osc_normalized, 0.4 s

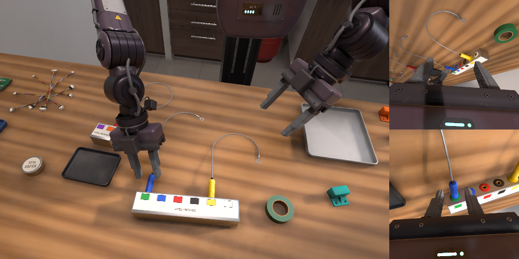R 641 -321 47, 48 17 -86, 10 96 25, 39. L 551 -23 157, 22 -53 -82, 92 39 0, 76. Camera 898 -203 562, -60 -1 -80, -2 100 0

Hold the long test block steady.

[-0.136, -0.054, 0.397, 0.006, 0.001, -0.001, 0.20, 0.000, 0.000, 0.000, 0.000, 0.000, 0.000, -0.38]
